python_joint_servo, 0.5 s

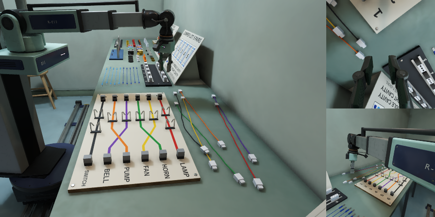R joints 4 94 116 116 4 -94 -70, 740 -31 135, 0 8 -100, -92 40 3, 28. Torso joints 606. Camera 760 -1053 415, -2 90 -44, 100 4 4
arm.servo_j([0.070, 1.637, 0.116, 0.116, 0.075, -1.639, -1.227])
arm.gripper.move(0.028)
torso.move(0.606)

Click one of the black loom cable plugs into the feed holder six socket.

arm.servo_j([0.092, 1.539, 0.144, 0.144, 0.098, -1.569, -1.794])
